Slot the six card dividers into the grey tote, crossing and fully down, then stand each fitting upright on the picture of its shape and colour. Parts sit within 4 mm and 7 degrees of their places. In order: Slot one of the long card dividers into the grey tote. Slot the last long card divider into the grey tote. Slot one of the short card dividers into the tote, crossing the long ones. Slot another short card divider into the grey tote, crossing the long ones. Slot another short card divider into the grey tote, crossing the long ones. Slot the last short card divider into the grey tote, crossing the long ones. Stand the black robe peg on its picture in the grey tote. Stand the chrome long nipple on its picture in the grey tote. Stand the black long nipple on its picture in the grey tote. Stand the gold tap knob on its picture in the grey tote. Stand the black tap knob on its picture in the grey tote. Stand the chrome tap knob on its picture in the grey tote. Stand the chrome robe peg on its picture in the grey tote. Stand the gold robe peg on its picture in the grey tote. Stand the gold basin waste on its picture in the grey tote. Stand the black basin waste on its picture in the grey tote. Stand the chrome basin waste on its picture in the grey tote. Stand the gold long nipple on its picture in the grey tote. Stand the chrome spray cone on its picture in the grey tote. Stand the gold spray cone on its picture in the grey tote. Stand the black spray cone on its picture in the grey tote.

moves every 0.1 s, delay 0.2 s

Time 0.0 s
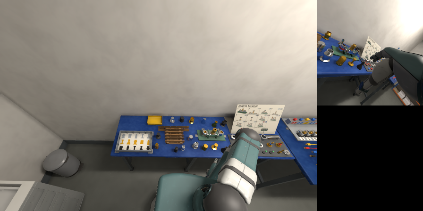C548 R591725314530588537563453562096t515488623i521606624m504606625e603629320 E510550

hold
B500500502
B500500508
B499500516
B498500525
B498500532
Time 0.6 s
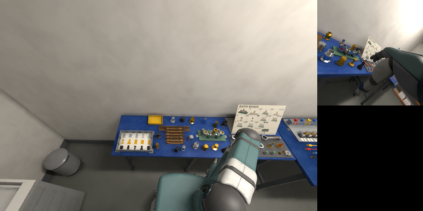C548 R591725314530588537563453562096t515488623i521606624m504606625e603629320 E510550

B498500540
B498500546
B498500553
R499500500 B497500559
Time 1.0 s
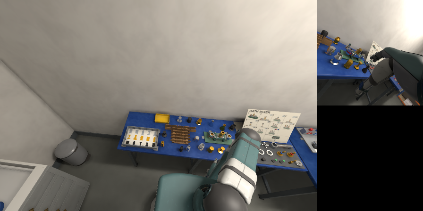C548 R591725314530588537563453562096t515488623i521606624m504606625e604629319 E510550

B496500565
B496500570
B496500574
B496500578
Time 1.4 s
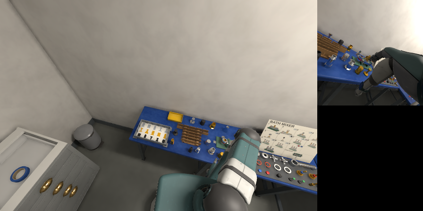C548 R591726314530588537563453562096t515488623i521606624m504606625e605629319 E510550

B496500581
B496500583
B496500584
B496500585
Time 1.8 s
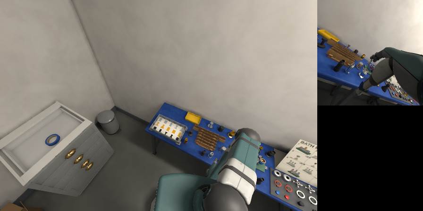C548 R591726314530588537563453562096t515488623i521606624m504606625e605629319 E510550

B495500586
B495500585
B496500583
B496500581
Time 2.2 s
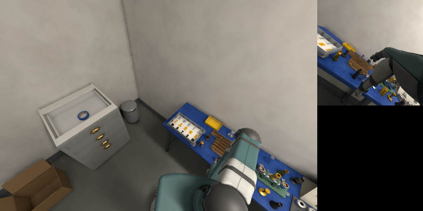C548 R591726314530588537563453562096t515488623i521606624m504606625e605629318 E510550

R500500501 B496500577
B496500573
B496500569
B496500564
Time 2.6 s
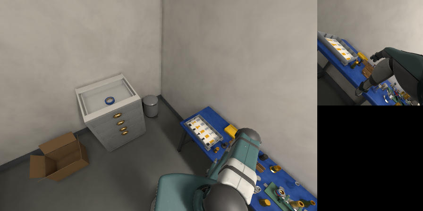C548 R591726314530588537563453562096t515488623i521606624m504606625e603629320 E510550

B497500558
B497500551
B498500544
B498500537
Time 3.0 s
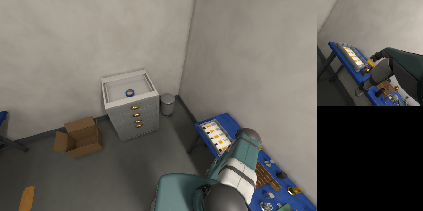C548 R591725314530588537563453562096t515488623i521606624m504606625e604629319 E510550

B498500530
B498500522
B499500514
R501500500 B500500506
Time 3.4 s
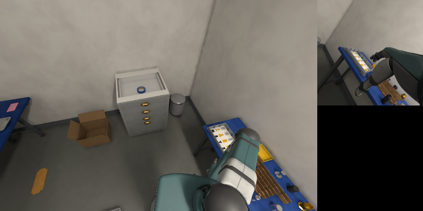C548 R591725314530588537563453562096t515488623i521606624m504606625e603629320 E510550

R501500500
hold
hold
E499500
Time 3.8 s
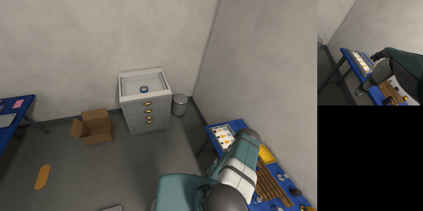C548 R591725314530588537563453562096t515488623i521606624m504606625e603629320 E510550

E487502
E464506
E433510
E401515
E373519
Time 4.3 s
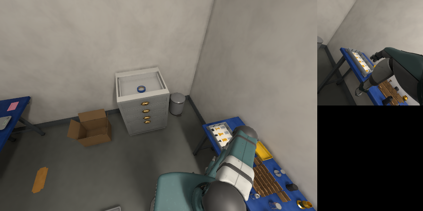C549 R587725318528588538560453565096t515488623i521606624m504606625e599629325 E507550

E353523
E343524
E343524
E352523
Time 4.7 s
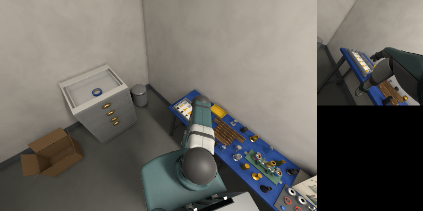C553 R540724352507588547523453585096t515488623i521606624m504606625e547628363 E479554

E371520
E398516
E432511
hold
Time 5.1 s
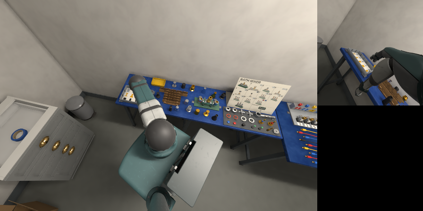C559 R464723356477588542467453582096t515488623i521606624m504606625e462627369 E443560

hold
hold
hold
hold
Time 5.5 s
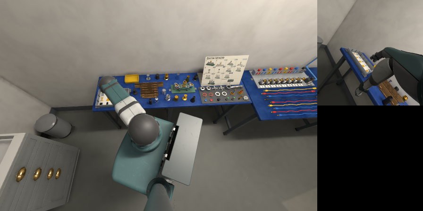C561 R438723346469588536450453572096t515488623i521606624m504606625e434627359 E430562

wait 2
R497487503t500511501i500489501m500488500
R494474506
R492465510t500513501i500487500m500488500
R490462514t500512500i500489500m500488500
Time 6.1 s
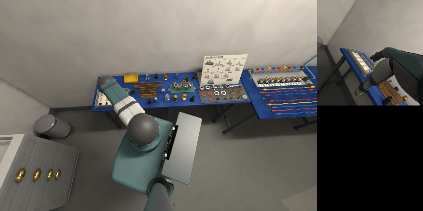C561 R437721346468588535449453572096t515491624i521602625m504603625e433625358 E429562

R485465522500501500500t500512500i500488500m500488500
R481471530t500512500i500488500m500488500
R481475535499502499500t500511500i500488500m500488500
R484475537499503499500t500510500i500488500m500488500
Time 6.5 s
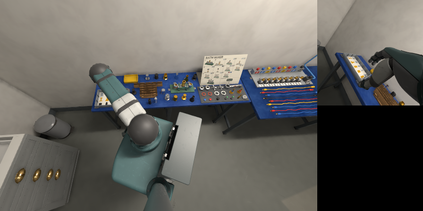C561 R434708351469588535449453572068t515505625i521587625m504588625e432604360 E429562

R492473539499505499500t500509500i500488500m500488500
R501473540498507498500t500509500i500488500m500488500
R513476540497509497500t500510500i500494500m500494500
R525481538496512497500t500509500i500496500m500495500
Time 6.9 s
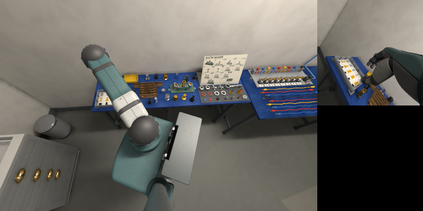C561 R426695368471589535452455575036t515520625i521570626m504571626e438580358 E429562

R537488534494513497500t501508498i500493498m500496499
R544494530493514496500t500503500i500498500m500498500
R542498532493513496500t500507498i500495499m500497499
R536499538493512496500t499499501i500503501m500501500
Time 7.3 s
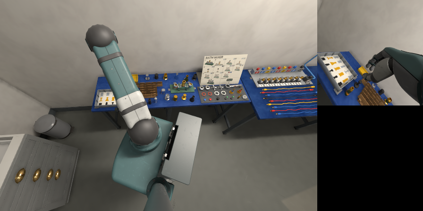C561 R436688384481592533463462585017t515530624i521562625m504563625e453563358 E429562

R526499546493509496500m500501500
R519499552494507497500t500497501
R515499555494506498500i500501500
R515499554494506498500
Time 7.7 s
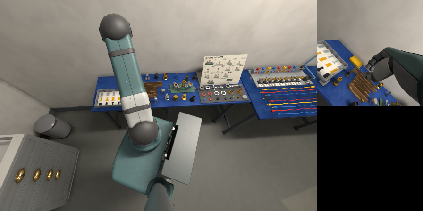C561 R451687399491596525477473593015t515532624i521561625m504562625e466556358 E429562

R515499554494505498500
R515500554495505498500
R515500554495504498500
R515499554494504498500
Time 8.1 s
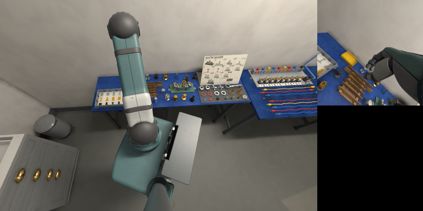C561 R456687419495598518483481597016t515531625i521562625m504563625e473556359 E429562

R514499554494504499500
R514500553494503499500
R514500551495503499500
R512499545496502499500
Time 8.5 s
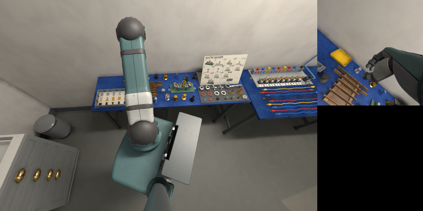C561 R463687444498600508490492599016t515531625i521562625m504563625e476563364 E429562

R509499534497501499500
R507499523498501499500
R504499512
hold
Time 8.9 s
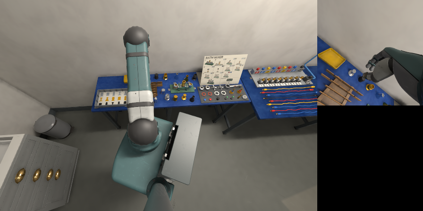C561 R468687463500600500493500600016t515531625i521562625m504563625e479574370 E429562

hold
hold
R500501499
R500505500e500504500
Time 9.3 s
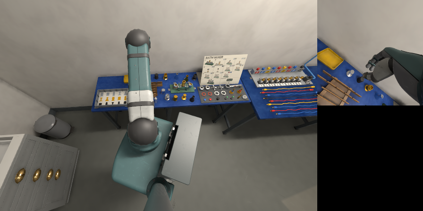C561 R469687466500600500493500600016t515531625i521562625m504563625e479576371 E429562

R500510500e500510500
R499515500e500515499
R499519499e500519499
R500523499e500522500
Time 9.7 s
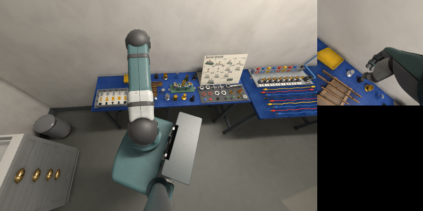C561 R469688466500600500493500600016t515531625i521562625m504563625e479576372 E429562

R500527500e500525501
R500526501e500524501
R500521500e500521500
R500520500e500520500
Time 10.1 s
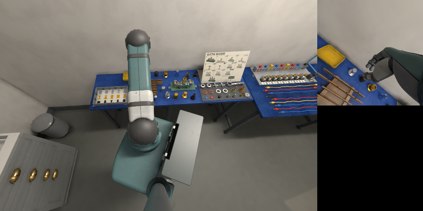C561 R469688466500600500493500600016t515531625i521562625m504563625e479577372 E429562

R500520499e500520500
R500519500e500519500
R500518500e500519500
R500520500e500520500
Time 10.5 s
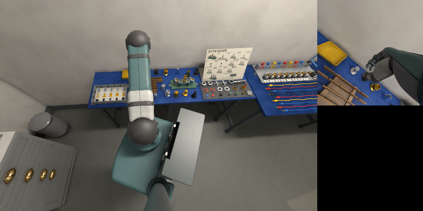C561 R469689466500600500493500600016t515531625i521562625m504563625e479579372 E429562

R500520500e500520500
R500519500e500520500
R500520500e500520500
R500519500e500519500
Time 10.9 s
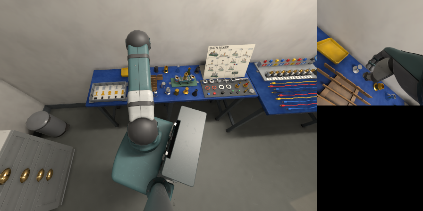C561 R469689466500600500493500600016t515531625i521562625m504563625e479578372 E429562

R500517500e500518500
R500518500e500519499
R500522499e500522500
R500522499e500521500
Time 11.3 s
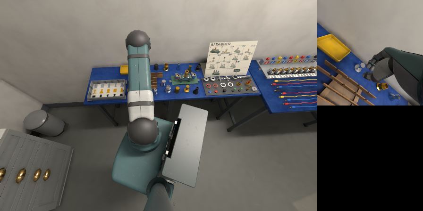C561 R469689466500600500493500600016t515531625i521562625m504563625e479577372 E429562

R500520500e500520500
R500520500e500520500
R500520500e500521500
R499521500e500521500
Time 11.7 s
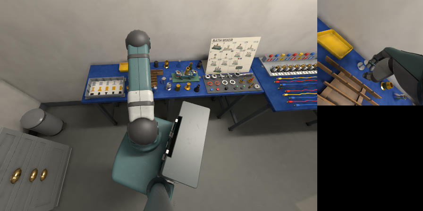C561 R469689466500600500493500600016t515531625i521562625m504563625e479577372 E429562

R499518500e500519499
R500515500e500517498
R500510500e500512498
hold
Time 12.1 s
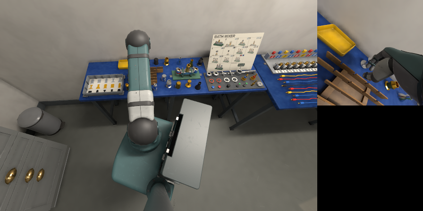C561 R469689466500600500493500600016t515531625i521562625m504563625e479578372 E429562

hold
hold
hold
R504506498
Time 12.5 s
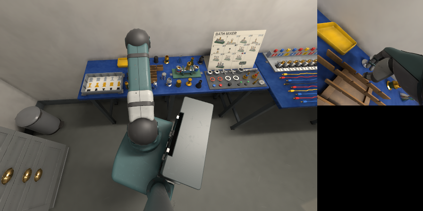C561 R469687466500600500493500600016t515531625i521562625m504563625e479576371 E429562

R508512496
R508515496500501500500
R505515497
R503514498
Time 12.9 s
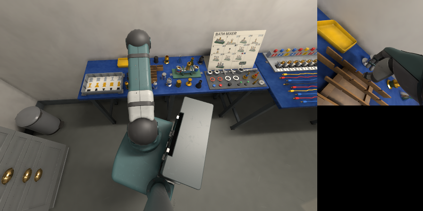C561 R471689465500600500493500600016t515531625i521562625m504563625e480577372 E429562

R501513499
R501513500
R500511500
R500507500
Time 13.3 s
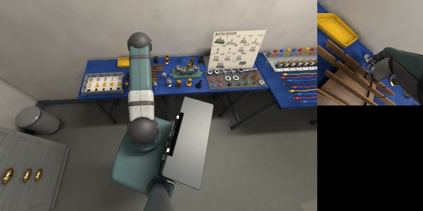C561 R472695464500600500494500600016t515531625i521562625m504563625e480580373 E429562

hold
hold
hold
Rt501510499i500491499m500493500
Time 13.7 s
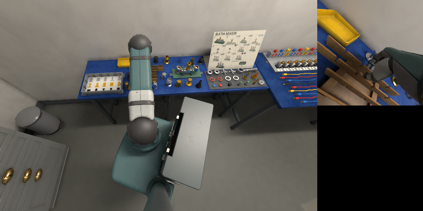C561 R472698464500600500494500600016t515531625i521562625m504563625e480583374 E429562

hold
Ri500494500
hold
Rt500504500i500498501
